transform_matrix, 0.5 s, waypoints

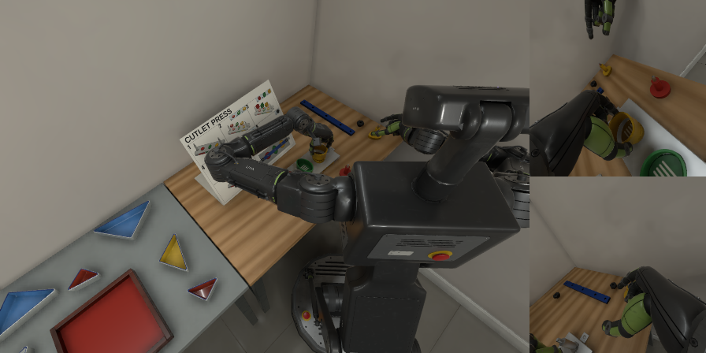R 448 -46 171, 44 64 -63, 83 -56 0, 44, tips 15 6 124, 15 87 125, 6 43 74, -10 40 66, -22 39 60. L 424 158 74, 1 0 -100, -47 88 -1, 36, tips 15 -10 124, 15 -78 125, 6 -45 63, -10 -42 56, -22 -42 51. Base. Camera -287 291 886, 58 8 -81, 6 -100 -6
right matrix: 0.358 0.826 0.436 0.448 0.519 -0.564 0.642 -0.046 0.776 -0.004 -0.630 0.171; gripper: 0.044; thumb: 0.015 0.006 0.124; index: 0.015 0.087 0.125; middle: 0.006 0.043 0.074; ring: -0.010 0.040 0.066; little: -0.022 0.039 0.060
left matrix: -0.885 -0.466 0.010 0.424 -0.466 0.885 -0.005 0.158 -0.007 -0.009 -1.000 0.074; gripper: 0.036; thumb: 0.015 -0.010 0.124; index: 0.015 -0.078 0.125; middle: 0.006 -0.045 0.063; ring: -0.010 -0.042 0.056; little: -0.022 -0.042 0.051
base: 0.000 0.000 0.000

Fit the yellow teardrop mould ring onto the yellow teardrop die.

right index: 0.015 0.088 0.125; ring: -0.010 0.041 0.065; little: -0.021 0.039 0.060
left matrix: -0.884 -0.467 0.010 0.421 -0.467 0.884 -0.004 0.157 -0.007 -0.008 -1.000 0.068; gripper: 0.022; thumb: 0.017 -0.024 0.123; index: 0.016 -0.064 0.123; ring: -0.011 -0.042 0.056
